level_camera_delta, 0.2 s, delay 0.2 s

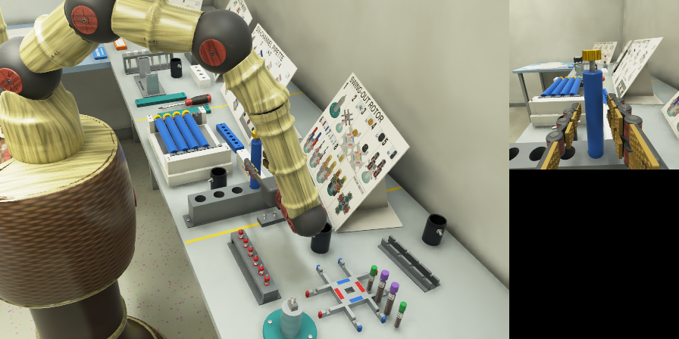R 29 725 1031, -37 13 92, 93 0 37, 41. Base. Camera 886, 2 59 81, 100 -3 0

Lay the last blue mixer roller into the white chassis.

R500500500500500500478 B500500500
